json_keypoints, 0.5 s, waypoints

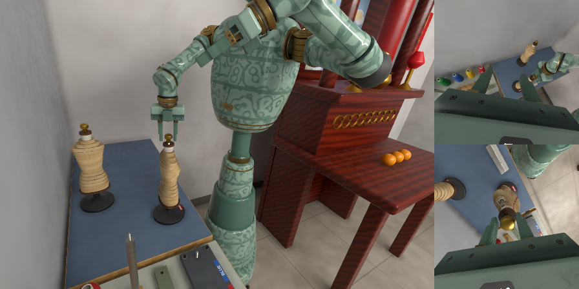R 452 -12 1159, -1 -1 -100, -80 60 0, 38. L 537 245 1453, 48 -59 -64, -77 -63 1, 58. Base. Camera 888 606 1485, -69 -60 -42, -68 73 8
{"right": {"points": [452.3, -11.1, 1278.8, 474.7, -29.7, 1158.9, 428.5, 5.4, 1158.8]}, "left": {"points": [479.3, 316.0, 1530.1, 507.1, 220.0, 1453.1, 567.5, 269.6, 1452.6]}, "base": [0.0, 0.0, 0.000]}

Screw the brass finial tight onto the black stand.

{"right": {"points": [451.8, -11.6, 1278.6, 466.7, -27.3, 1158.6, 435.2, 2.2, 1158.6]}, "left": {"points": [479.3, 316.1, 1530.0, 507.1, 220.1, 1452.9, 567.5, 269.7, 1452.6]}, "base": [0.2, 0.0, 0.000]}
